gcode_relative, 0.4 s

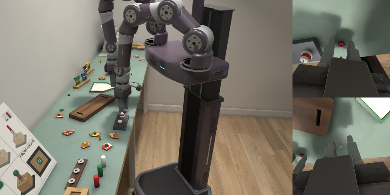R 276 -290 89, 0 0 -100, -43 -90 0, 28. L 287 -96 26, 0 0 -100, -77 -64 0, 32. Base. Camera 655 983 678, -37 -81 -46, -91 42 1

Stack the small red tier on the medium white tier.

T2 G91 G1 X-2.0 Y-1.0 Z-13.1 A-0.3 B0.3 C0.0 S0.0
